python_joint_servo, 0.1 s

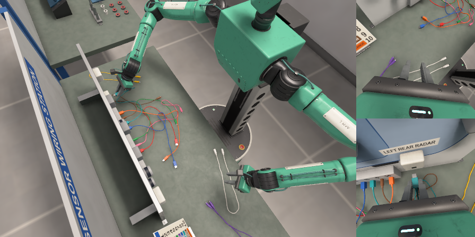R joints 57 57 -81 101 38 -52 59, 656 -334 115, 58 1 -81, 1 -100 0, 16. L joints 91 102 -119 125 96 -37 -40, 396 416 184, 36 -45 -81, -78 -63 0, 28. Torso joints 715. Base. Camera 754 497 1216, -26 -40 -88, -87 49 3
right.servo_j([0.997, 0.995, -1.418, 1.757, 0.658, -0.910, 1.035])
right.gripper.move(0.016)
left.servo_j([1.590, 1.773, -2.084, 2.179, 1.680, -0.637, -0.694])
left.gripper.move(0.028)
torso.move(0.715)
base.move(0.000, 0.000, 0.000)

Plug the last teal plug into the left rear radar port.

right.servo_j([1.003, 0.984, -1.416, 1.734, 0.670, -0.905, 1.019])
right.gripper.move(0.000)
